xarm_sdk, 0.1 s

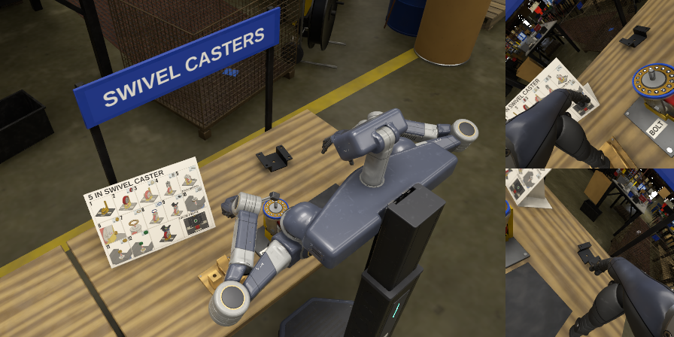R 341 -242 237, 0 0 -100, 97 26 0, 96, tips 15 -12 123, 24 106 124, 6 106 125, -10 40 66, -22 39 59. L 341 238 237, -1 0 -100, -97 26 1, 96, tips 15 12 123, 24 -106 124, 6 -106 125, -10 -40 66, -21 -39 60. Base. Camera -434 800 1472, 54 -44 -72, -63 -77 -1
right.set_servo_cartesian([340.9, -241.8, 237.4, -180.0, -0.1, 105.1])
right.set_gripper_position(850)
right.move_thumb(15.0, -12.4, 123.0)
right.move_index(23.7, 105.9, 124.0)
right.move_middle(6.1, 106.0, 125.3)
right.move_ring(-9.9, 40.2, 65.8)
right.move_little(-21.6, 38.9, 59.2)
left.set_servo_cartesian([341.2, 238.4, 236.9, 179.7, 0.1, -105.1])
left.set_gripper_position(850)
left.move_thumb(15.0, 11.7, 123.0)
left.move_index(23.8, -105.9, 124.2)
left.move_middle(6.0, -106.5, 125.1)
left.move_ring(-9.9, -40.1, 65.9)
left.move_little(-21.4, -39.2, 59.7)
base.move(0.0, 0.0, 0.0)

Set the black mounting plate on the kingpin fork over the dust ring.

right.set_servo_cartesian([340.0, -242.7, 237.3, -180.1, 0.0, 105.1])
right.move_thumb(15.0, -12.5, 123.2)
right.move_index(23.6, 105.4, 124.5)
right.move_middle(6.1, 105.8, 125.3)
right.move_little(-20.7, 39.0, 58.6)
left.set_servo_cartesian([340.6, 238.0, 237.2, 179.8, 0.1, -105.1])
left.move_thumb(15.1, 11.8, 123.0)
left.move_index(24.2, -105.6, 124.8)
left.move_middle(5.8, -106.8, 125.0)
left.move_ring(-10.0, -40.2, 65.5)
left.move_little(-20.7, -39.3, 59.2)
base.move(38.5, -19.8, -0.1)
